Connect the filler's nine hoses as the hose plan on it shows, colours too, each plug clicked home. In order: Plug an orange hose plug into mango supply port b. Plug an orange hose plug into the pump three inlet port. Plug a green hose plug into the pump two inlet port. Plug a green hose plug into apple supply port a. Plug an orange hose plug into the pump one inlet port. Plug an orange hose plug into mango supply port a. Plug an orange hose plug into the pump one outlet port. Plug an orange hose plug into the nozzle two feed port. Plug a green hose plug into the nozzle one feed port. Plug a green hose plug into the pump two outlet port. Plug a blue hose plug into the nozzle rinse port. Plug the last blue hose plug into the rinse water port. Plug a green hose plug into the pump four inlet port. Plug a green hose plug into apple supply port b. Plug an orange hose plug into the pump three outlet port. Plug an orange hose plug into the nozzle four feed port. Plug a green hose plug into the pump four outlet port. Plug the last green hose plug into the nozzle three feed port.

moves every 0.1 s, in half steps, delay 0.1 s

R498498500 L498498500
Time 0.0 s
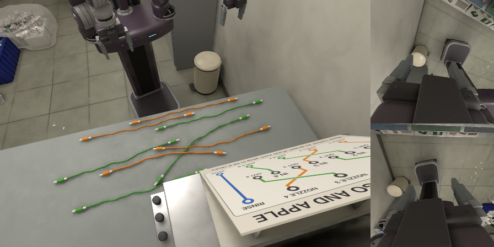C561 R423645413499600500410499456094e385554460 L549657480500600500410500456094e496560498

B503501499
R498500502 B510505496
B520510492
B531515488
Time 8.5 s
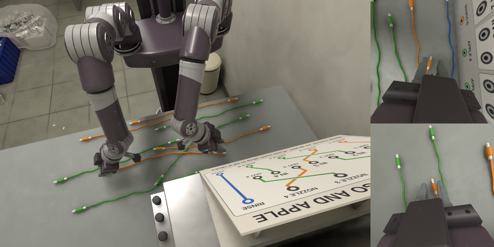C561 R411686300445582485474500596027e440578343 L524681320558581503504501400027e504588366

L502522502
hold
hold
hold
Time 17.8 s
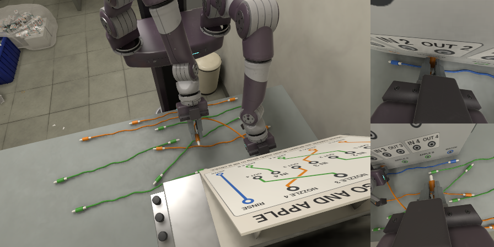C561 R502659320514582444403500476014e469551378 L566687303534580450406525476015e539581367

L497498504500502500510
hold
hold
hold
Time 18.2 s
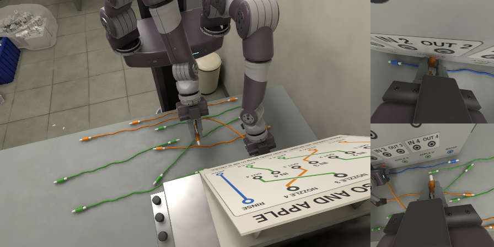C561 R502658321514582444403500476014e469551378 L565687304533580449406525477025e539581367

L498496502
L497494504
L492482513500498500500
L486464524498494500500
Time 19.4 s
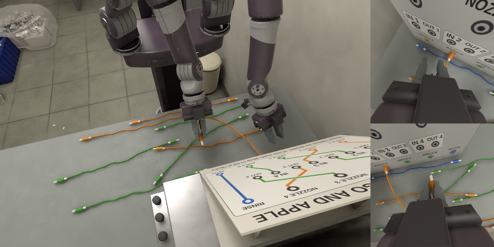C561 R509658320514582444403500476014e473553378 L576665323545579459422513439028e541559381

R603494491 L567464550492460509500
R609494492 L567464548495460507500
R605498489 L565466547495460507500
R598504486 L563466545493460507500
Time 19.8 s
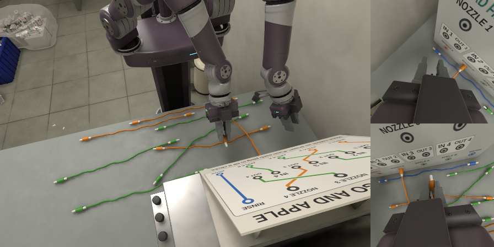C561 R531658318513582445403500476014e484560379 L590658332550581469441505420028e546554387

R573522478 L554470542495464507500
R540544466 L541476533497472506500
R517548458498498498500 L525482520498482502500
R507530459 L510490510
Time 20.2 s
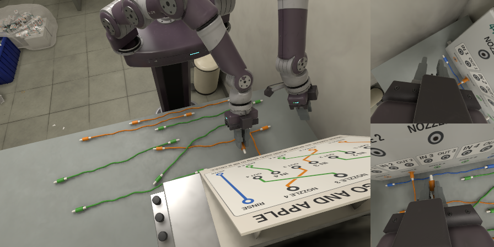C561 R542666312513582445403500476014e491573375 L599653339552582476458500409028e550551391

R503512468
R501502482 L497498504
R499500492
hold
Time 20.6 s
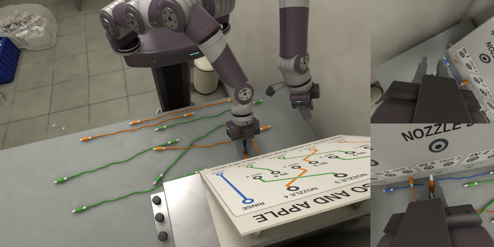C561 R543668307514582445403500475014e491577372 L600653339552582476459500409028e550551391

hold
hold
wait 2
R501500492502498500500
R505504481504498501500
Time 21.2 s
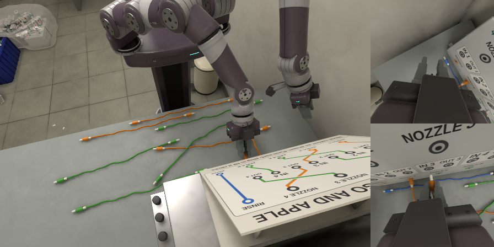C561 R543668306514582445403500475014e491578372 L600653339552582476459500409028e550551391

R506504477
R503500480
R503498482
R503496482
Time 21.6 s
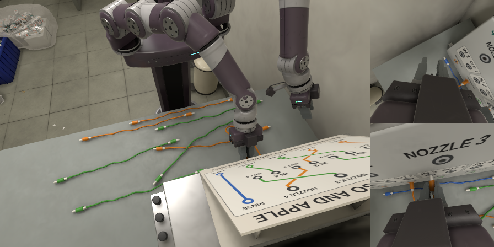C561 R545669302514583447403500474014e492582369 L600653339552582476459500409028e550551391

R502496478496500499500
R502496474
R504494474494500497500
R505494470
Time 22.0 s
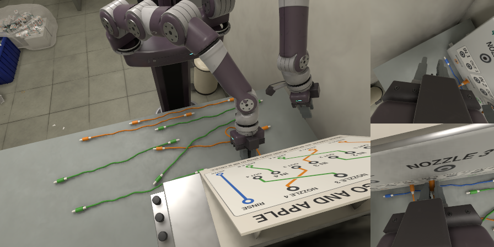C561 R545669299514583446403500474014e492585368 L600653340552582476459500409028e550551391

R504492474
R504490478496500499500
R504488478498500500500
R503488480
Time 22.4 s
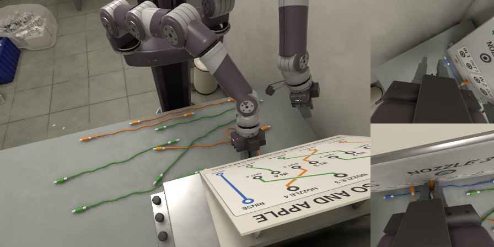C561 R545669299513584448403499474014e492586367 L600653340552582476459500409028e550552391

R500490486
R499492492
R498494498
R496496501
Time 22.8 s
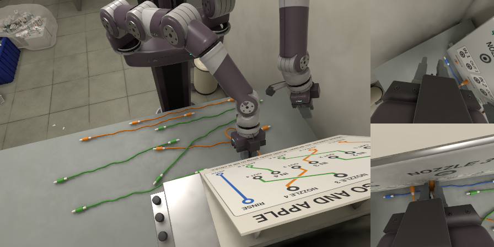C561 R545669299514584447403500474014e492585367 L600653339552582476459500409028e550551391

R495496503
hold
hold
R495496503500500500510
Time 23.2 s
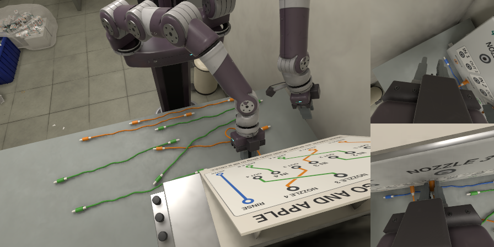C561 R545669299514583446403500474014e491584368 L600653339552582477459500409028e550551391

hold
hold
R498498502
hold
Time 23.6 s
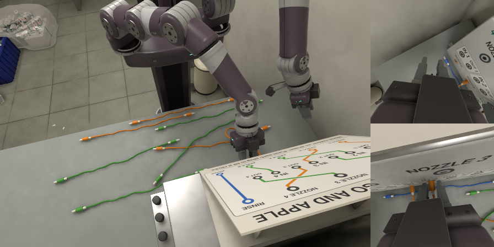C561 R545669299514583446403500474024e491584368 L600653339552582476459500409028e550551391

R497496504
R497490508
R493474517500502500500
R487456528500506500503
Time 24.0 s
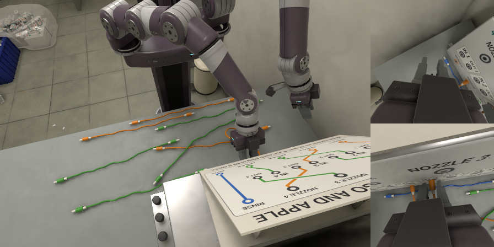C561 R545667300514583446403500475024e491581369 L600653339552582477459500409028e550551391

R467442537498512500500
R443442537500520500500 L495498505500498500500
R416468518500528500500 L480506513500490500500
R393502496500534502500 L458516521500482500500
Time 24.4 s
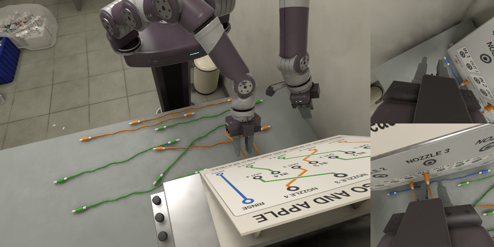C561 R535657306508583444401500487027e487568373 L599653340553582478461500408028e549551391

R383522482500536502500 L438526530500472500500
R384526480500534500500 L424534540500466500500
R384526480500534500500 L417538545500462500500
R383524482500536502500 L415540548500460500500
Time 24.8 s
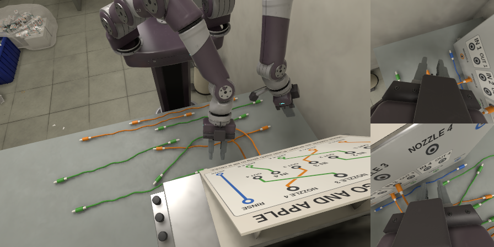C561 R512662302494583444401501511027e480565369 L584660348557582490483500401028e541553386

R383526484500536502500 L415540548500460500500
R385524483500536502500 L415540548500460500500
R385526483500534502500 L415540548502460500500
R385524483498534502500 L417542545502460502500
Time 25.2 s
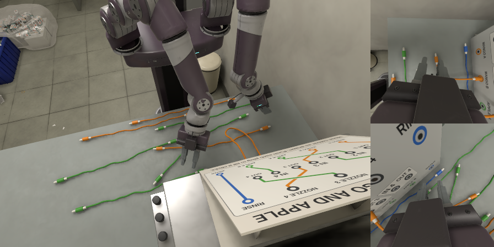C561 R488668298480582447406500535027e474566363 L567669357557582507512500401028e531558380

R385526485498534500500 L433556537500464502500
R391528488500534500500 L453570528500470502500
R415546490500530502500 L475570516500480502500
R444562495500524502500 L490558509500488502500
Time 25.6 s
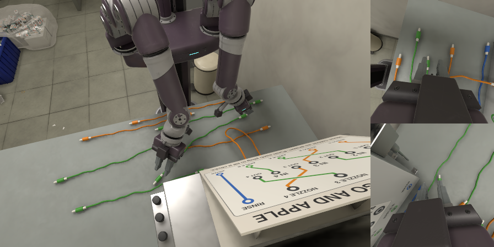C561 R467675294468582453417500556027e467570356 L557682363554582519533500406028e525569372

R472564499498516502500 L497534504
R489552502498508500500 L500512502
R499530504500504500500
hold
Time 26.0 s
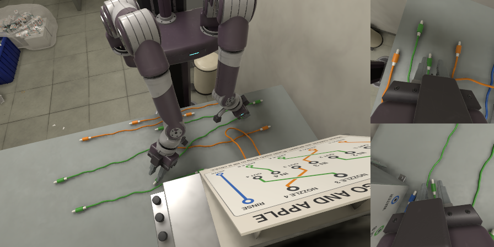C561 R463686294464582456422500563027e467579352 L556686363554582520535500406028e525573370

hold
hold
hold
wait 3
R502516502498500500500 L499514506500496498500
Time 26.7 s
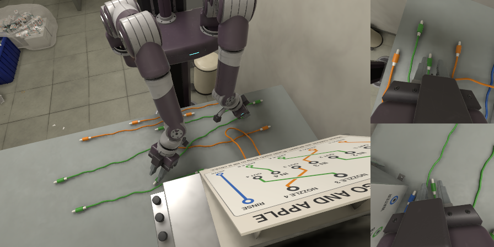C561 R463686294464582456422500563027e468579352 L556686363553582520535500406028e525573370

R503532505498502502500 L499530508500492498500
R504538503 L499534508500492500500
R502532502 L499530506
R499526504498500500500 L499526504500498500500
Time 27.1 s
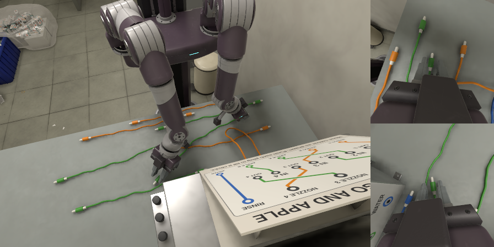C561 R464693294463581455423500563027e469586350 L556693364553582523540500408028e525579368

R499522504 L497520504
R500514502 L498512502
hold
hold
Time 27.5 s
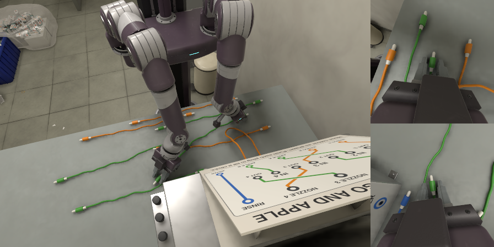C561 R464697294463581455423500564027e470588350 L556696364553582523540500408028e525582366

R499498504500500500472 L500498502500500500473
hold
R500498502
hold
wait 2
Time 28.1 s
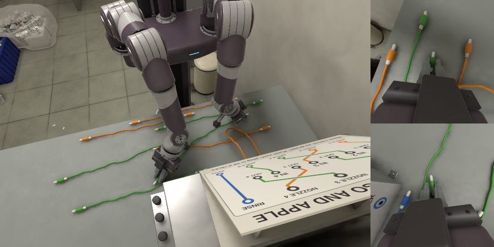C561 R464697294463581455423500564014e470588350 L556696364553582523540500408015e525582366

R500494502 L500496502
R501478504 L498478500
R501456506 L496456499
R501432520 L494432499
R497420542 L494420501
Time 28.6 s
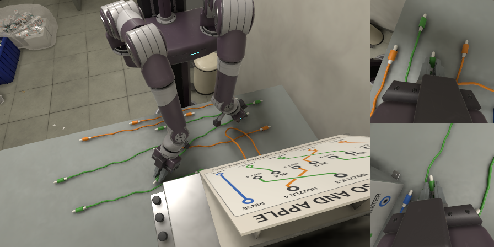C561 R464691295463581454423500563014e469581352 L556690363553582523540500408015e525574369

R488438573 L493438503
R479468598 L493466507
R475486611e510456534 L495486507e497494506
R474490615 L495490505
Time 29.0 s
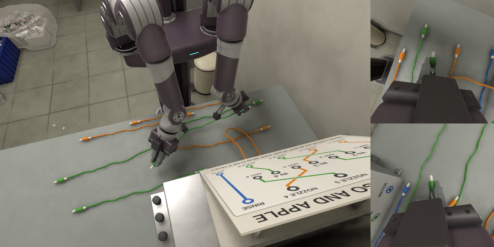C561 R462680311464581454422501563014e470568361 L554679364553582523540500408015e524567373

R474492615 L495490505
R475490613 L493484507500502500500
R486466595502498498500 L489462502502510498500
R501444569501494496500 L489440494507520497500
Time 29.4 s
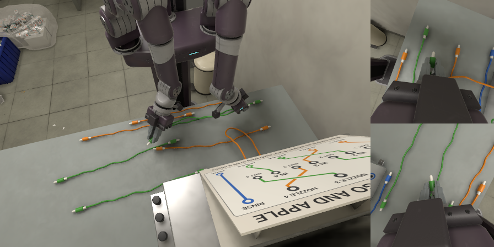C561 R457677333464581454422501563014e472560370 L553677365553581523539500408015e522564376

R521450534501490494500 L496442485509530495500
R538470504499486492500 L506458477511534496500
R551490484499484492500 L517476472511536494500
R556502479498482489500 L521488471511538494500
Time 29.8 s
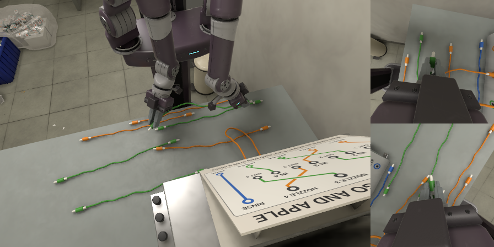C561 R462669339472582451417505556014e471553377 L553666361560579516518506402015e520558380

R558506479498480489500 L521492471511538494500
R558506481498478488500 L521490473511538494500
R558506481496480487500 L520490475511538494500
R558506479496480487500 L519490473509538493500
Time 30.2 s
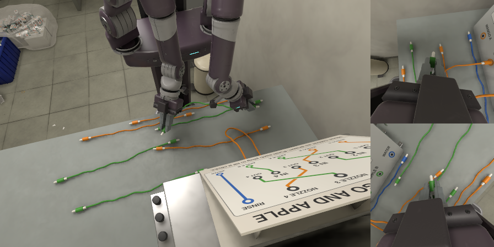C561 R475670334485583447411512544014e472555377 L558665355566575505491514401015e521558379

R558506479498480488500 L519490471509536493500
R556504479498480488500 L519492471511536496500
R556504481498480488500 L519492471511538496500
R558506481498480489500 L517490472509538493500
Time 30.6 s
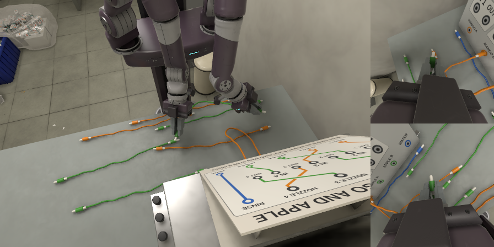C561 R487672330499583444407520531014e474558376 L562663349568573493466523409015e523558380

R558504481498480489500 L517490472509538493500
R558504481498480488500 L517492472511538494500
R558504481498478488500 L517492472511538496500
R556506481496478487500 L517490472511536496500
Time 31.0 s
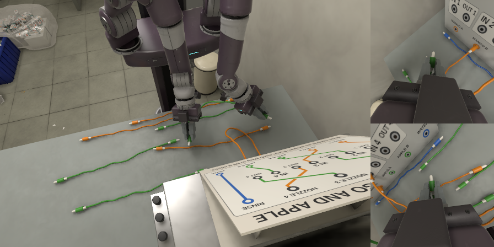C561 R499674325513582444405527518014e475561374 L566662342567571480444532424015e526557381

R556506481496480487500e509518483 L517490472511536496500e511496506
R558504481498480488500 L517492472509538493500
R558504481498480488500 L517492472509538493500
R556504483498480488500 L516492474511538496500
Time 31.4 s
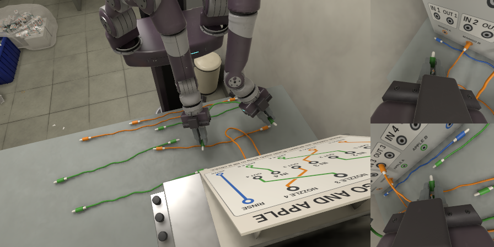C561 R511675321527579446406535503014e477565371 L570661336563571468427539444015e531557382

R556504483498480488500 L515490474511538496500
R556506481498480489500 L515490474511536496500
R559514477498480489500 L512492476509532495500
R560526472498480488500 L511494482507528495500
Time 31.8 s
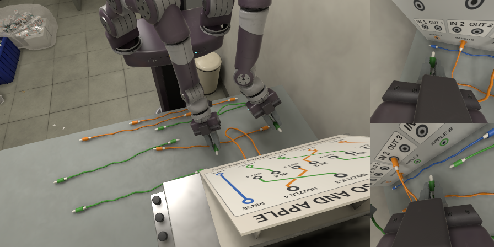C561 R523677317540576449409541490014e479572368 L573659330555572458417546468015e536555384

R554540467498482489500 L506496489505518497500
R546546465497486491500
R532536465497492493500
R518518467499496496500
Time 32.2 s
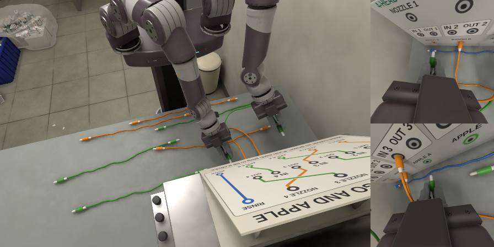C561 R535686310550573454414546480014e482584362 L575659328552572454415548478015e538555384

R508506477
R504502489
hold
R498500502500500498500
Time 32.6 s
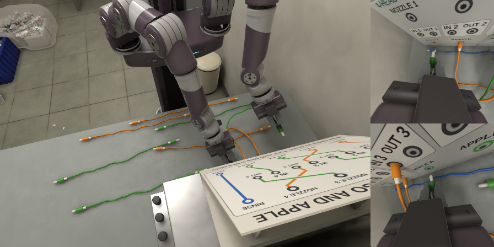C561 R537688305552572454415547478014e482587361 L575659328552572454415548478015e537555384

hold
hold
hold
hold
hold
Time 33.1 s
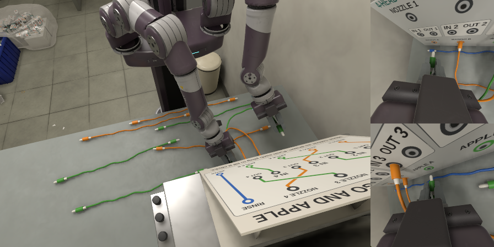C561 R537688306552572454415548478014e482587360 L575659328552572454415548478015e537555384

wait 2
R502496490498498500500 Le499506506
R506496479
R506498477
R506496479
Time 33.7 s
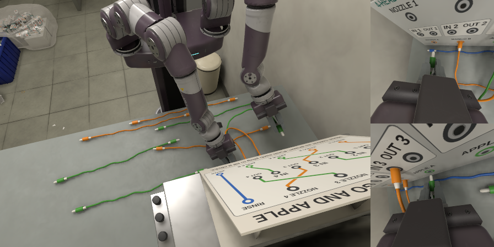C561 R538687302553572454415548477014e481589359 L575659328552572454415548478015e537556385

R503498482498500500500
R503496480
R503496480
R504496476496502499500
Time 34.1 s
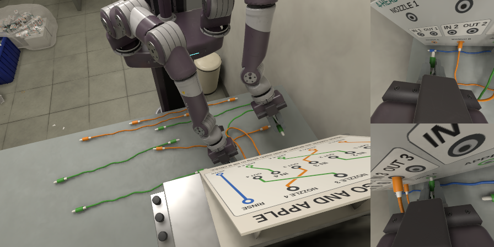C561 R539688299553572454415548477014e481591358 L575659328552572454415548478015e537556385

R504494474494502497500
R505494470494502497500
R505492472
R504490478498502500500
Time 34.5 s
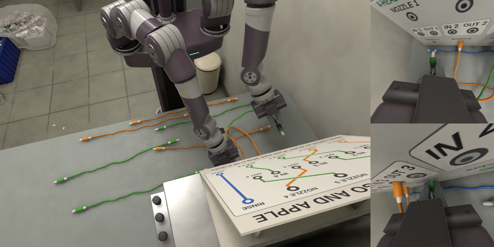C561 R539688297553571454415547476014e481593357 L575659328552572454415548478015e537556385

R504488478
R503488480498502498500
R500490486
R499492492
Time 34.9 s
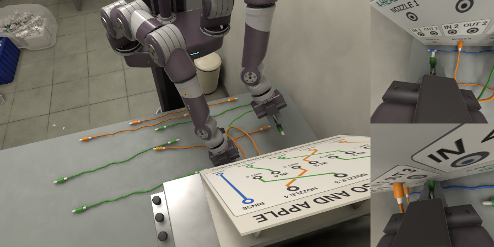C561 R539688297552573456415547477014e481592357 L575659328552572454415548478015e537556385

R498494498
R498496502
R495496503
hold
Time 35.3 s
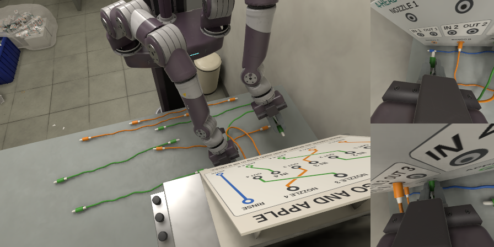C561 R539688297553572454415548477014e481592357 L575659328552572454415548478015e537556385

hold
R495496503500500500510
hold
hold
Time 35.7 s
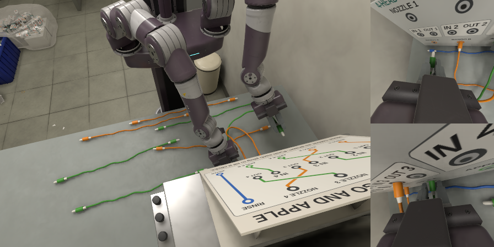C561 R539687297553572454415548477024e481591357 L575659328552572454415548478015e537556385

hold
L494498499
R497498504 L477498492
R495492507 L456500484
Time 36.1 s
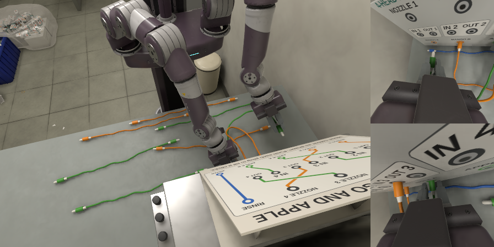C561 R539687298553572454415548477024e481591358 L573659327552572454415548478015e536556385

R481476515500504500500 L445508475
R467458527500506502503 L451516467
R450446544501510506500 L483532467
R437442558502516511500 L517542468
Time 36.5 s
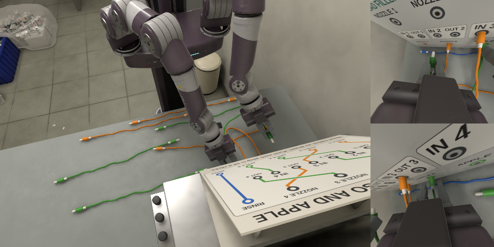C561 R533680303550572452414546481027e479581361 L565663321553572455415548478015e531560379

R427452571504524515500 L528534468
R418468575505530517500 L521518469
R409476568507534519500 L510506479
R402476552507536521500 L504500490
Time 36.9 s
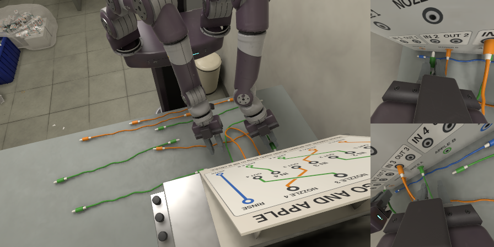C561 R516672316531578446407537500027e476566372 L569668314552572455415548478015e534567375

R398472529505536521500
R393470510505536521500 L500498500
R388466491507536521500
R384462480506536523500
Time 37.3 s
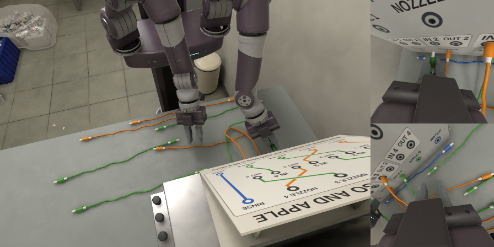C561 R495666319506583444406523524027e471556375 L570668314552572454415548478015e534567375

R384460476504536523500
R387460475505536521500
R395462462505536521500
R405464451505534521500
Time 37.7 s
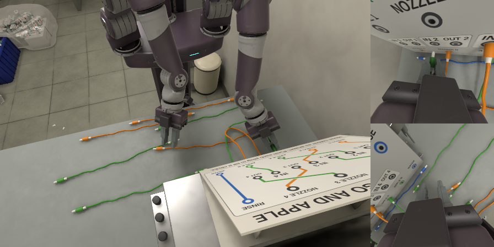C561 R473658312481583448412509547027e463550373 L570668314552572454415548478015e534567375

R427470453503528517500
R447478463502522512500
R471486479
R489492494499504504500
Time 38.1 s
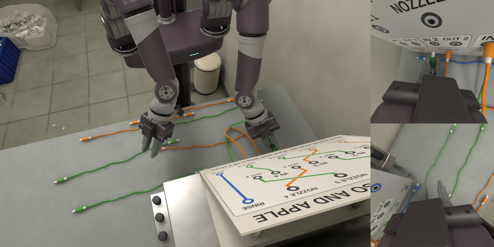C561 R461653304466582454420500560027e460552369 L569668314552572454415548478015e534567375

R498496502
hold
hold
hold
L504498490
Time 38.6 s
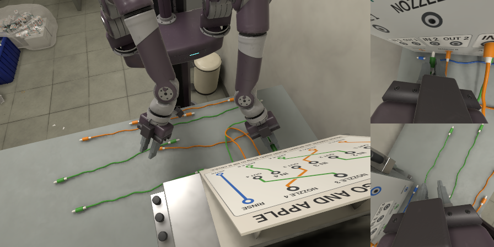C561 R461653304465582454420500560027e460552369 L570668314552572454415548478015e534567375

L508496479498500500500
L508496475
L506496477
L503498482
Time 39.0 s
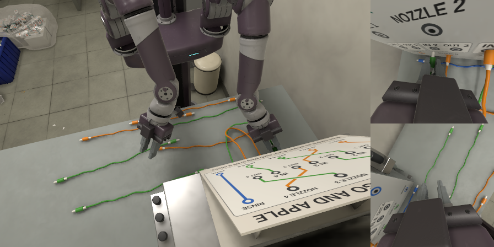C561 R461653304465582454420500560027e460552369 L571668310552572454415548478015e535569373

L503496482
L505496481496500497500
L506496477
L506496475494500499500
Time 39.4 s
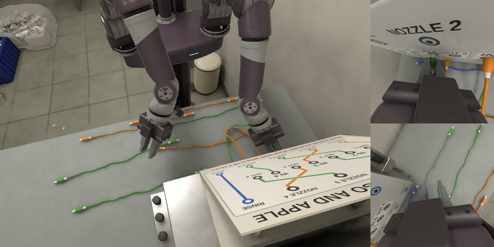C561 R461653305465582454420500560027e460552369 L572668306553571454415548478015e535571372

L509494473494502499500
L509494473
L505492481498502500500
L505490481
